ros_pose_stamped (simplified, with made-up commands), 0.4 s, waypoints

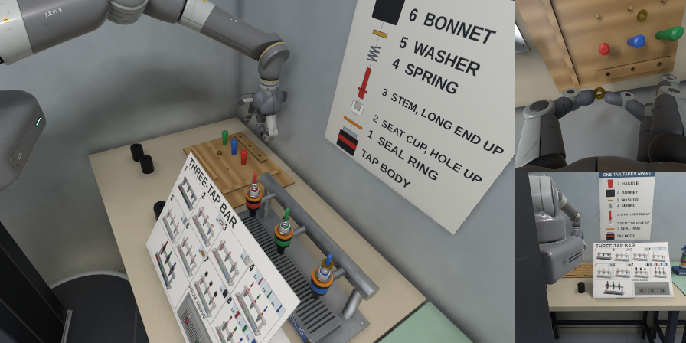R 741 250 129, 0 0 -100, -7 100 0, 14, tips 0 -21 157, 30 107 171, 0 16 159, -30 101 174. Camera 473 -584 703, 22 73 -65, 97 -24 6
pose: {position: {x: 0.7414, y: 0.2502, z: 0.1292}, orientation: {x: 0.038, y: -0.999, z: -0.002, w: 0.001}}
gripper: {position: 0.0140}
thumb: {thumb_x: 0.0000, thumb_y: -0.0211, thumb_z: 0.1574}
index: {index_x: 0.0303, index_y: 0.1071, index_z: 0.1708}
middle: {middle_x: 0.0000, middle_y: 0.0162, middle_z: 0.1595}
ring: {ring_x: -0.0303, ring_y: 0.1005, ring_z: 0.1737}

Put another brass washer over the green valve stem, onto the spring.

pose: {position: {x: 0.7623, y: 0.1130, z: 0.1805}, orientation: {x: -0.026, y: -1.000, z: -0.001, w: 0.001}}
gripper: {position: 0.0000}
thumb: {thumb_x: 0.0000, thumb_y: -0.0182, thumb_z: 0.1562}
index: {index_x: 0.0303, index_y: 0.1112, index_z: 0.1678}
middle: {middle_x: 0.0000, middle_y: 0.0119, middle_z: 0.1574}
ring: {ring_x: -0.0303, ring_y: 0.1002, ring_z: 0.1739}
